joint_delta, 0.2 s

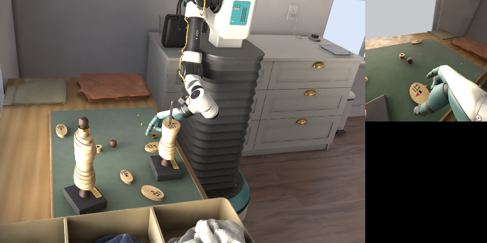R joints 19 8 71 -37 -100 145, 432 -446 58, 31 -39 -87, -78 -62 0, 58, tips 15 -3 125, 15 96 126, 6 44 74, -10 40 66, -22 39 60. Torso joints 382. Base. Camera 1647 -816 822, -82 31 -47, 30 95 11

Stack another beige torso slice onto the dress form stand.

R514506450507532519496t500503500i500496500m500500500r500500500l500500500 B500500500
